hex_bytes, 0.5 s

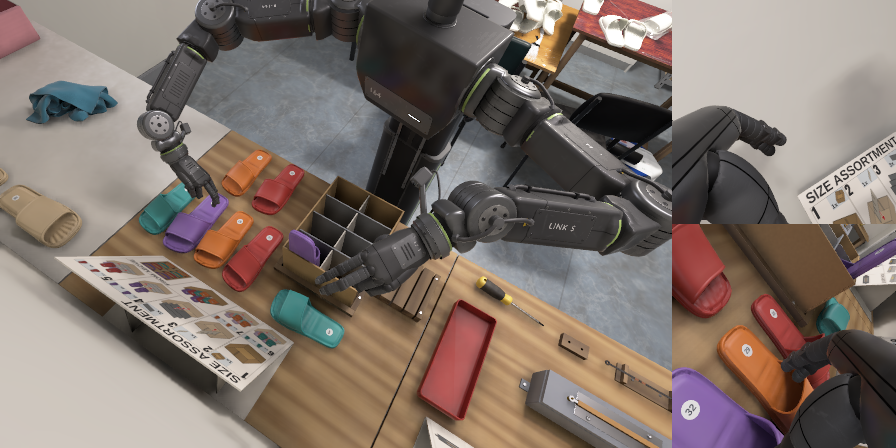R -275 793 541, -8 99 -15, 87 -1 -49, 81, tips 12 -8 104, 20 87 105, 5 86 105, -9 34 55, -18 33 50. L 63 464 200, -58 81 2, 62 43 66, 81, tips 13 10 103, 20 -89 105, 6 -89 105, -8 -34 55, -18 -32 50. Base. Camera 1690, 9 86 51, 99 -11 0

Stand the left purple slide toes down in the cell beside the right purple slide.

7F680C80C800800800007800800800800800800800800800800800800800800800800800800800800800000800800800800800800800800800800800800800800800800800800
